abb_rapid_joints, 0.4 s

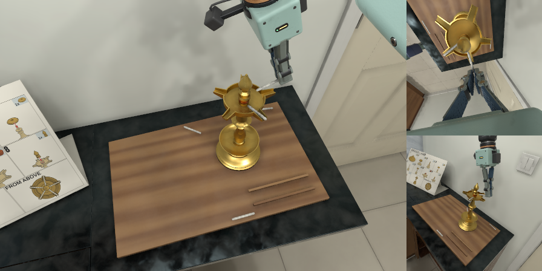R joints 3 25 8 81 -25 75 95, 571 -71 281, 5 -34 -94, 99 10 1, 4. Torso joints 337. Base. Camera 206 119 657, 55 -4 -83, -14 -99 -5
MoveAbsJ [3.3,25.1,8.4,80.6,-24.5,74.7,95.0], vmax, fine, tool0;
g_MoveTo 4.4;
Set_torso [337.5];
Set_base [0.0,0.0,0.0];

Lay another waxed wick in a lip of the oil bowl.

MoveAbsJ [2.6,25.4,8.2,81.7,-25.2,73.7,96.4], vmax, fine, tool0;
g_MoveTo 0.0;
Set_base [-0.1,0.1,0.0];
